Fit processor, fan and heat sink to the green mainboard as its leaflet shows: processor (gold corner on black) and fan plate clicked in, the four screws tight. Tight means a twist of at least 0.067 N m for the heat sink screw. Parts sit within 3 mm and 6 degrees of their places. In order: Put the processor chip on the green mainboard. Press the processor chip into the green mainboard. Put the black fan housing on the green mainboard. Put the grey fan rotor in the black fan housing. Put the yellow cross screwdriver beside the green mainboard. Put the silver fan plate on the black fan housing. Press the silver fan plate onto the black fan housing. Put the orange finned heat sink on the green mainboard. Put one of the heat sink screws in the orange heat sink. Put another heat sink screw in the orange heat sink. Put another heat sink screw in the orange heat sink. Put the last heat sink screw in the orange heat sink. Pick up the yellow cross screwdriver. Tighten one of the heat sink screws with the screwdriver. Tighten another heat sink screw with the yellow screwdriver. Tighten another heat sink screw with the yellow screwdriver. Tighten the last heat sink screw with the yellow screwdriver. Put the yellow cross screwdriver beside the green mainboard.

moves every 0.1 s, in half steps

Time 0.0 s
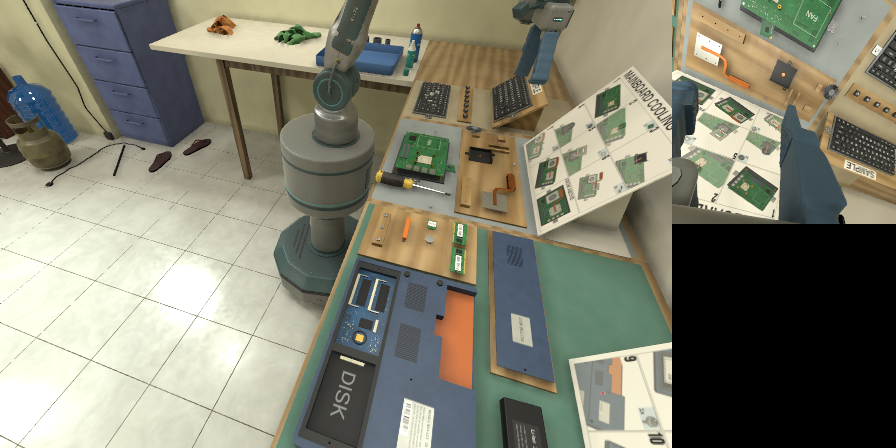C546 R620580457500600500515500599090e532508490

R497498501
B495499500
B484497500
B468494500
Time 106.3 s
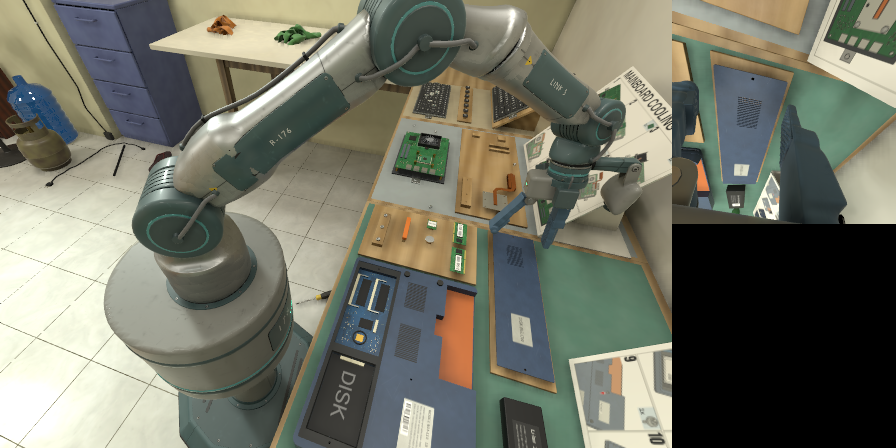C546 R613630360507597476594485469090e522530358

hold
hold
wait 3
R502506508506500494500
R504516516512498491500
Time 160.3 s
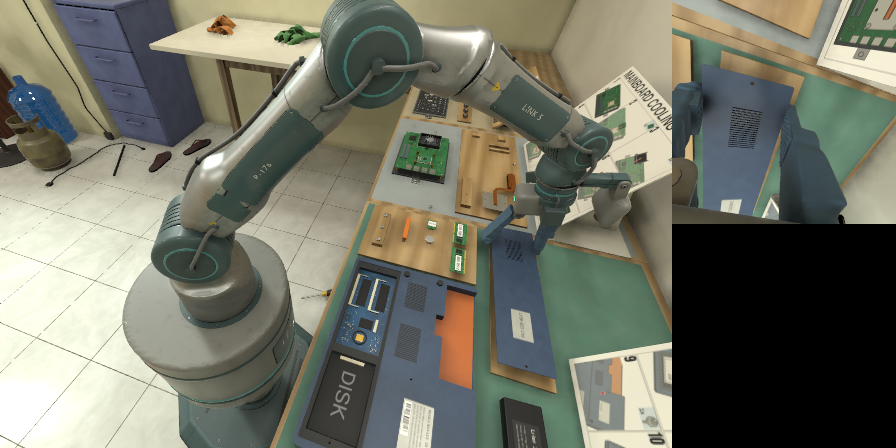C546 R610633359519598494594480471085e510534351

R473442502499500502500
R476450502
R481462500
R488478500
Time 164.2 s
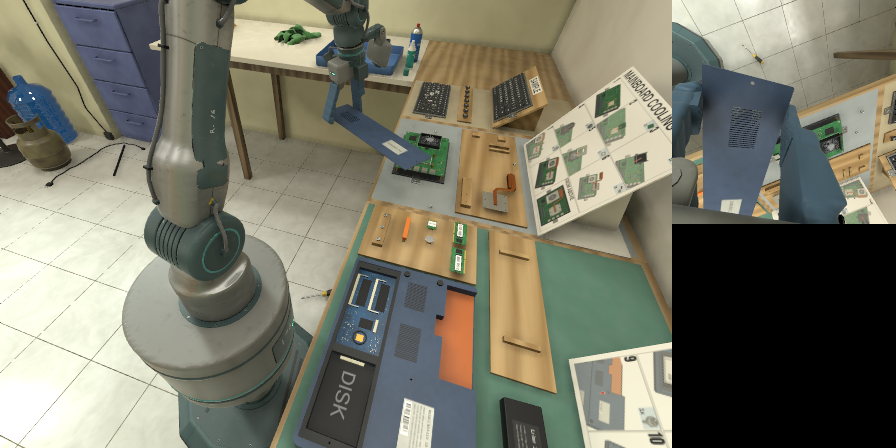C546 R515608463514598513578482560085e462515376

R410516556504472505500
R404520550506472506500
R400522545506472506500
R401522540506474506500
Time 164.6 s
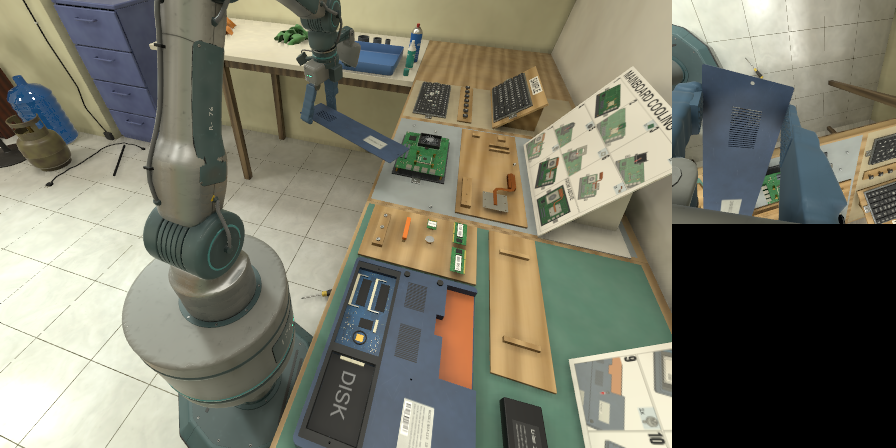C546 R497613473508598518566482573085e458515380

R401522540504474505500
R401524540503474507500
R401524540503472507500
R401524540505472508500
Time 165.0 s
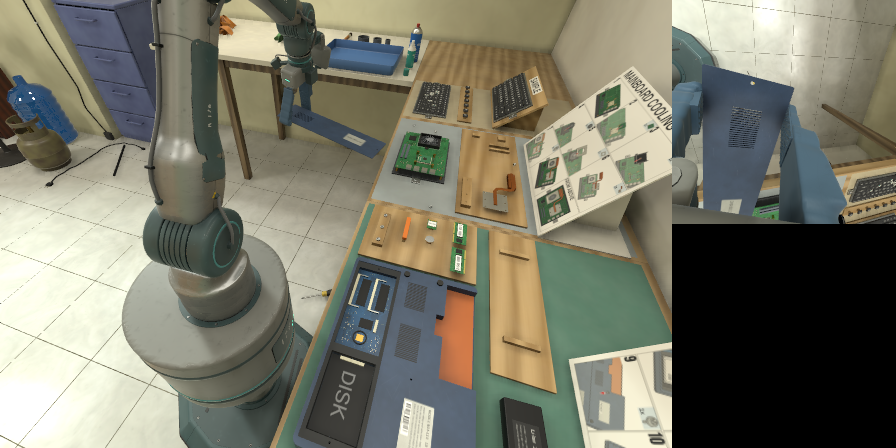C546 R477618482501598520552482584085e454516384

R401524540505472508500
R401522540503474507500
R401524540503474507500
R402524539503472507500
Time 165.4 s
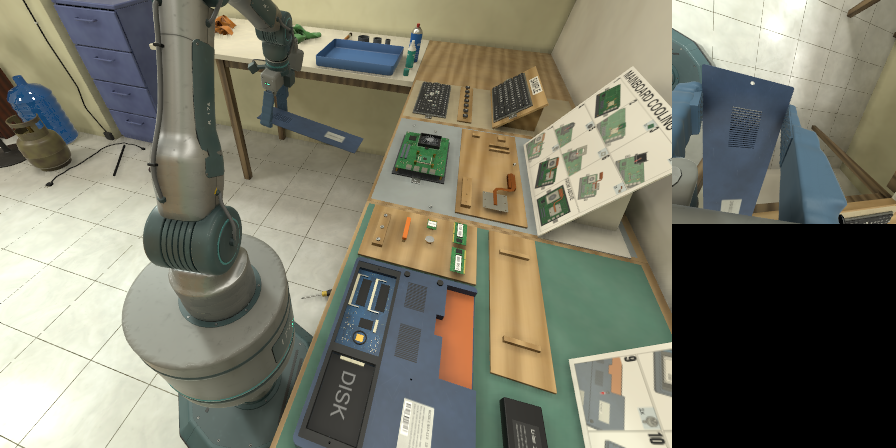C546 R457623490493597522536482591085e450519390

R403528537504472509500
R407534537502474508500
R417554529502478508500
R431570521503482507500
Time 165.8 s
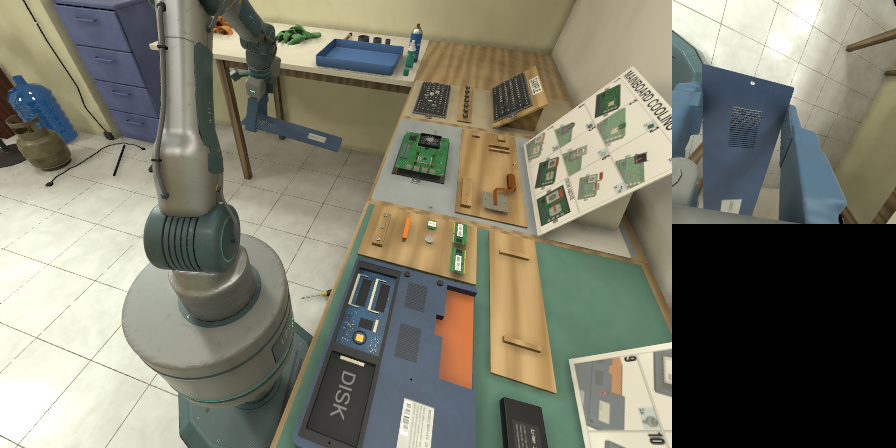C546 R440632497484597521521482596085e445524399

R453588509503488507500
R469596500503492507500
R483604494500494507500
R486604492501496505500
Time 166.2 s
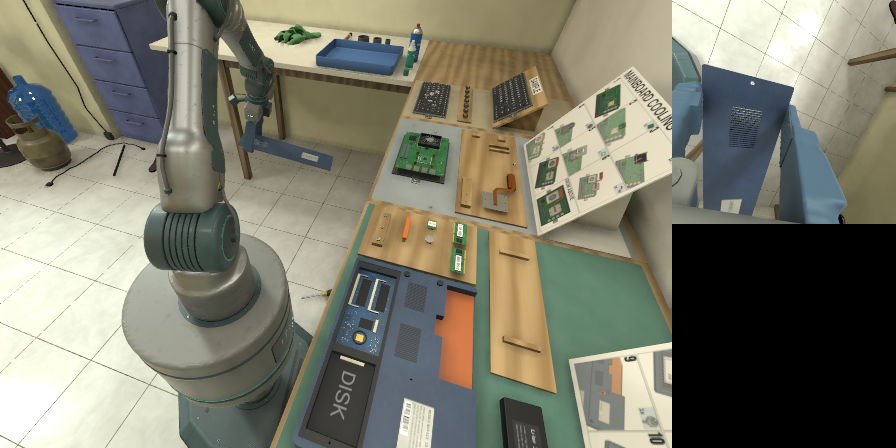C546 R433652497479596521516483597085e444531408

R489604491501498505500
R489604491501498505500
R489604491500498504500
R489604491500496504500
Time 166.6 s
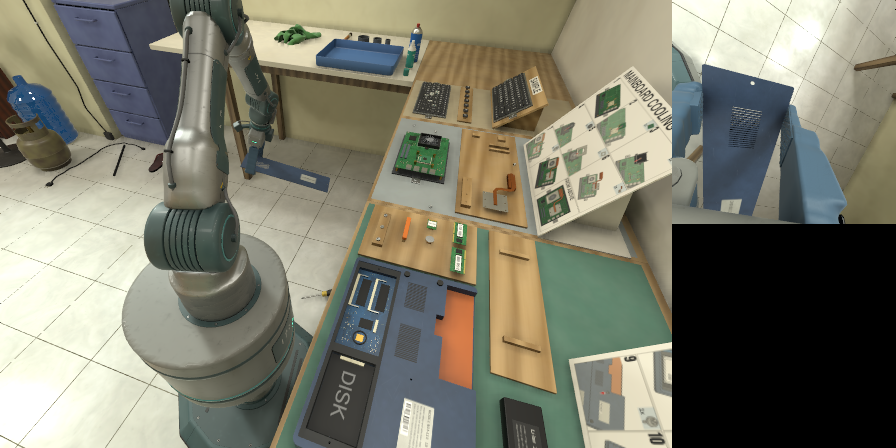C546 R431674496475595521515483597085e445540418

R489602491
R489602491502498504500
R486604492501498505500
R487602490501496505500
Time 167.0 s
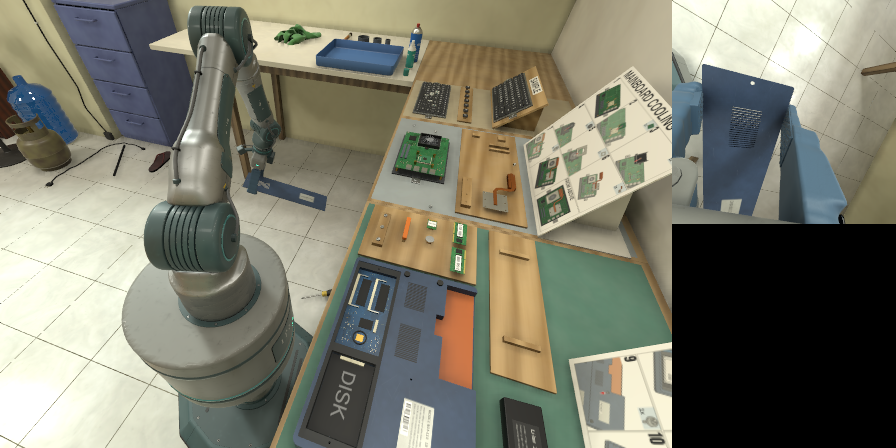C546 R428695495471594520513483598085e445553428

R489594491501496505500
R491582492
R494564494501500503500
R495544497
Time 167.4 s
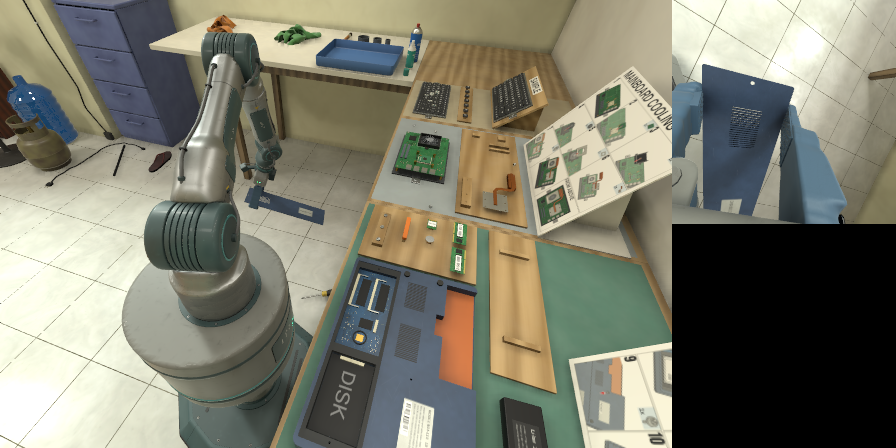C546 R427711494469593520512483598085e445566435

R497520498
R498506496500498500500
hold
hold
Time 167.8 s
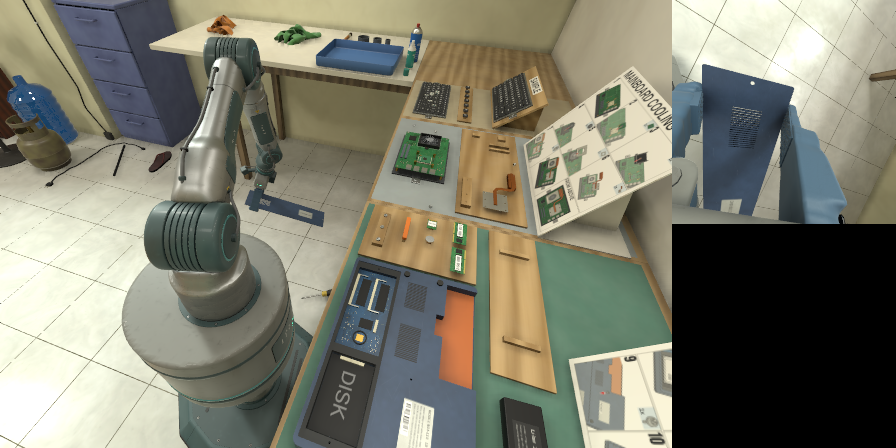C546 R427713494468593520512483598085e446569436

hold
B502504500
B507516500
B513531500
B517543500
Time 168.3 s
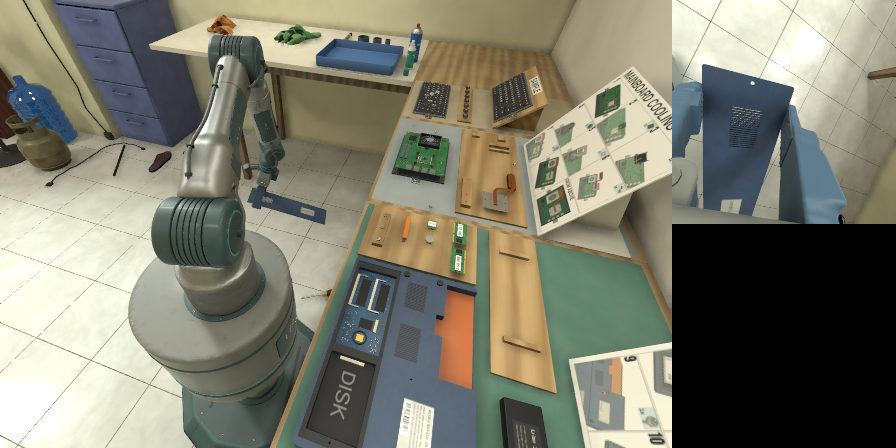C546 R430712499468593521512482598085e449569442

B518545500
B516539500
B511526499
hold
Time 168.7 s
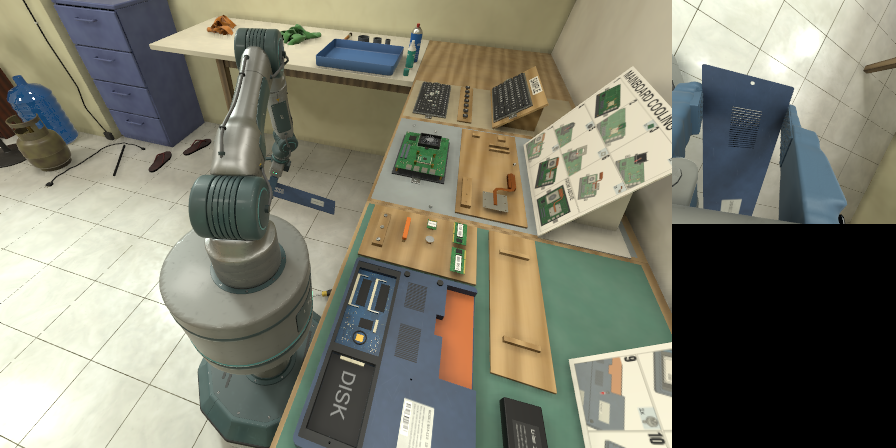C546 R439713513468593520512483598085e457569456

hold
hold
hold
hold
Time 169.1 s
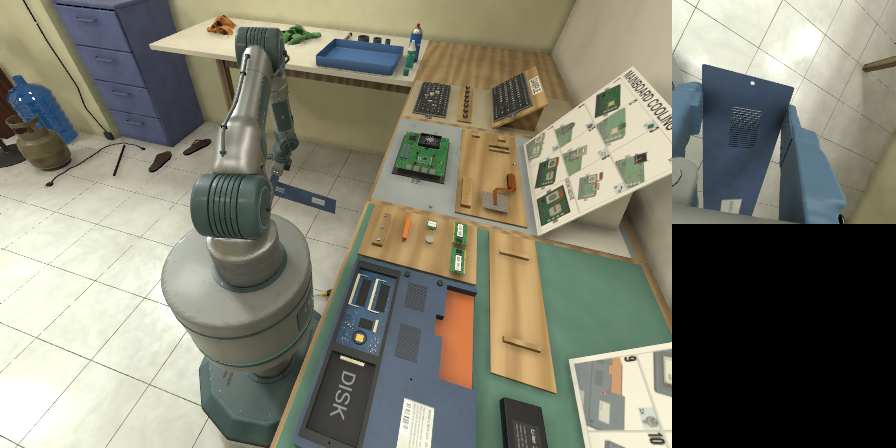C546 R439713513468593520512483598085e458569456

hold
hold
R496528488500498500500
R491560476500496500500
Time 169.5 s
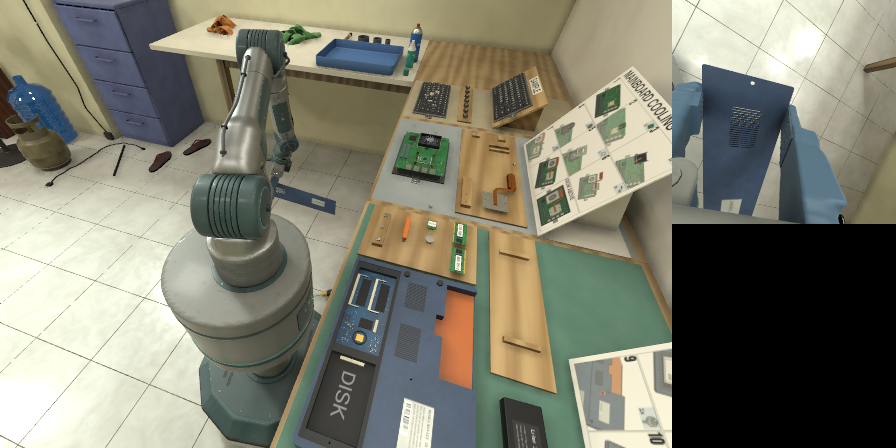C546 R438716512468593520511483598085e458570456

R487588467500494500500
R486592466500494500500
R485596463500494500500
R485596463500494500500
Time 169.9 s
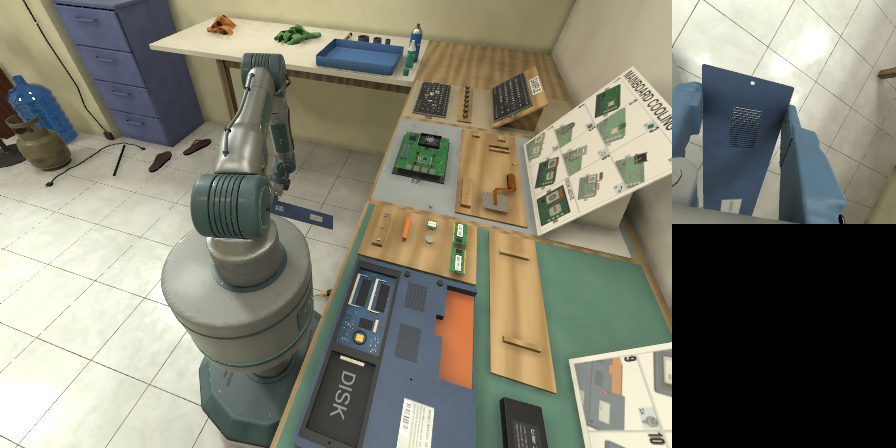C546 R435735506467593518507483598085e457584461

R487594464502494501500
R487594464502494501500
R487596464500494500500
R487596464500494500500
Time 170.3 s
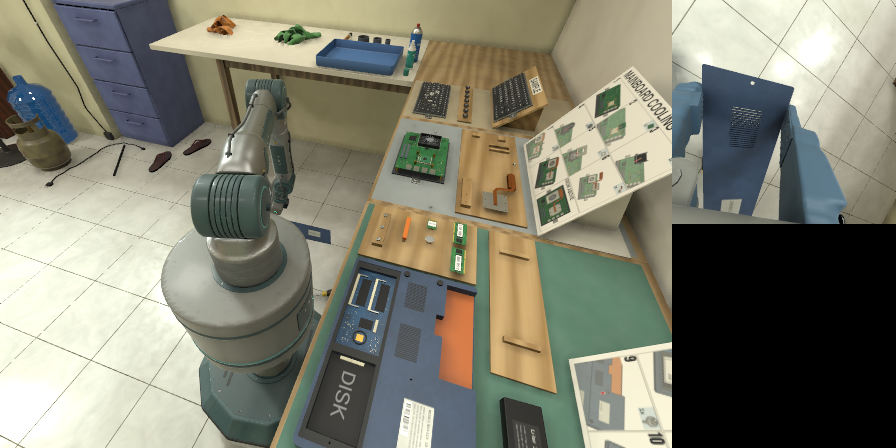C546 R433755499465592516502483599085e455601464

R487594464500494500500
R487594464501494498500
R486594466501494498500
R486596466500494500500
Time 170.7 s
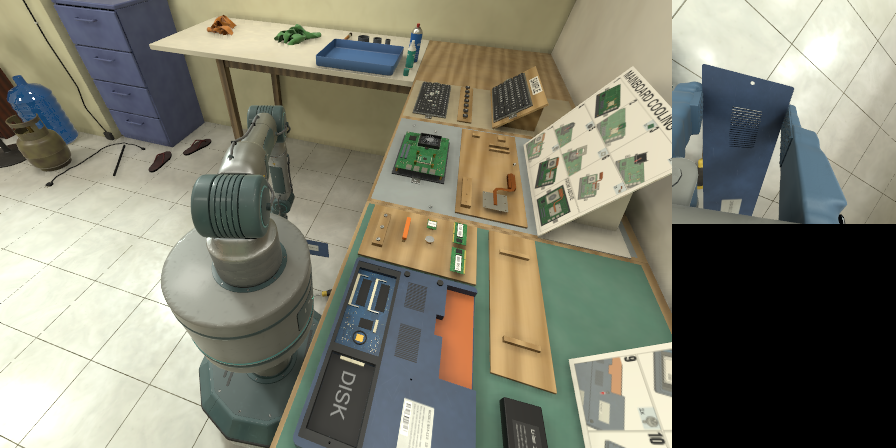C546 R430774492465592515498483599085e453619464

R487594467502494501500
R487592467502494501500
R487586467500494500500
R490576470500496500500
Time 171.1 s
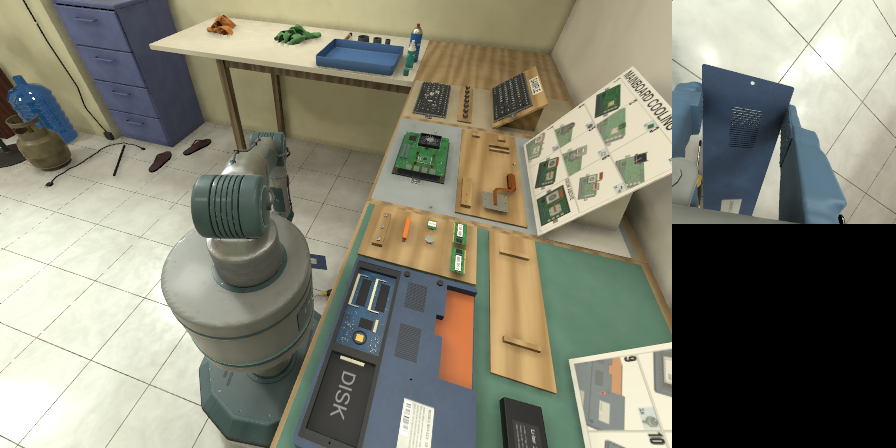C546 R427793485463592513493484598085e452638460

R492558479
R495538485503498499500
R497518493
R499504497
